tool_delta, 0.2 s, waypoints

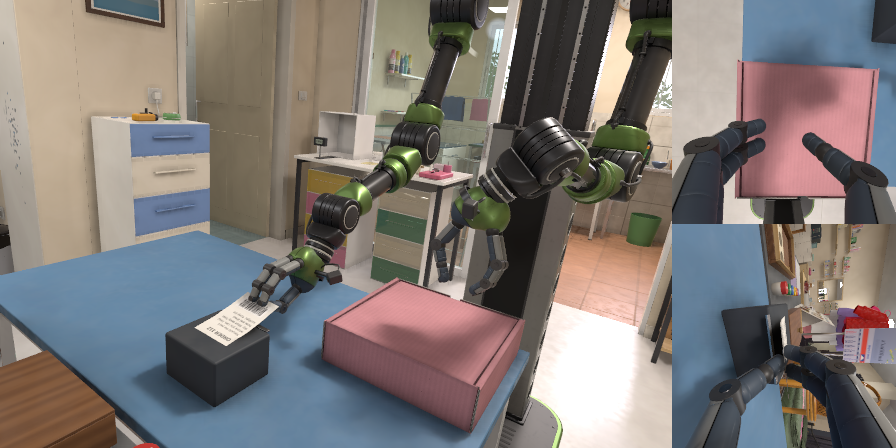R -100 340 668, -57 24 -78, -14 -97 -20, 0, tips 0 -6 145, 12 7 147, -12 8 146. L 225 263 642, -17 97 -17, -78 -2 62, 39, tips 0 29 145, 12 -28 147, -12 -27 146. Base. Camera 1188, 2 28 96, 100 -8 0

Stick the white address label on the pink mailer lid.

R501506493502500500500t500506498i500496498m500496498 L500500500500500500501t500500500i500500500m500501500 B500500500
